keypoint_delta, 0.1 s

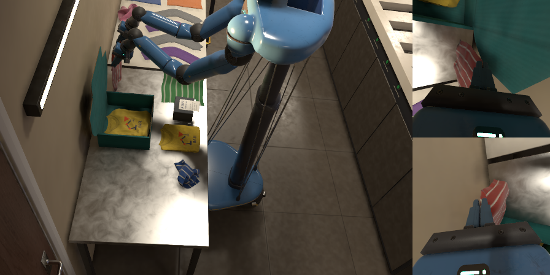R -300 1402 1708, -50 87 0, 87 50 1, 6. L -300 1397 1523, -50 87 0, -87 -50 -1, 2. Base. Camera 1653, 10 79 61, 99 -13 0

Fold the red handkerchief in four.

R500500499504501500496497500 L501500500503500500495496500 B500500500
